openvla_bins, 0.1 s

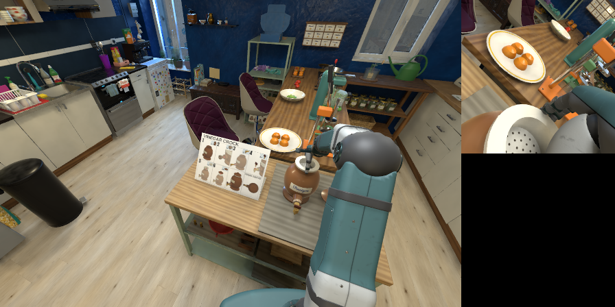R 379 48 891, 1 77 64, 32 -61 72, 96, tips 15 -16 122, 21 108 123, 4 107 125. Base. Camera 1724, 0 -76 -65

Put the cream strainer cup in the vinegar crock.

128 129 129 128 128 128 248 128 128 128 128 128 128 128 128 128 128 128 128
